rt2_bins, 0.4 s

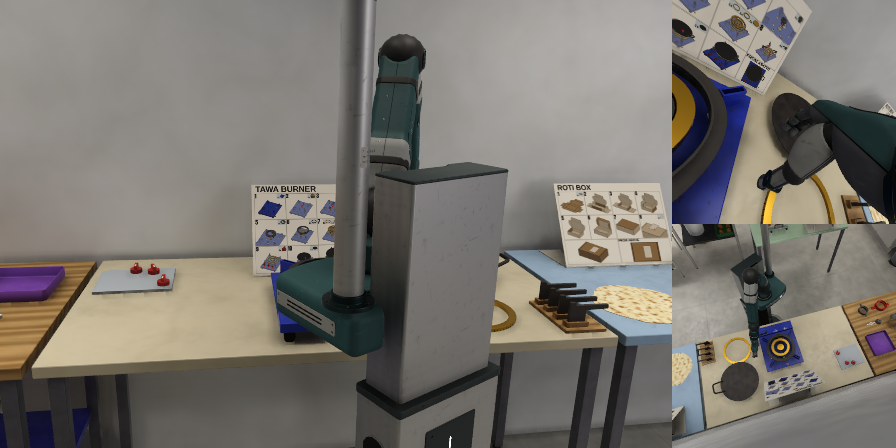R 351 -350 964, 0 0 -100, 61 -79 0, 78, tips 15 1 125, 21 94 126, 4 94 125. Base. Camera -761 751 1464, 76 -59 -26, -61 -79 3

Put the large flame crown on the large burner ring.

0 88 66 126 128 128 92 47 128 128 128 128 128 128 128 128 128 128 128 128
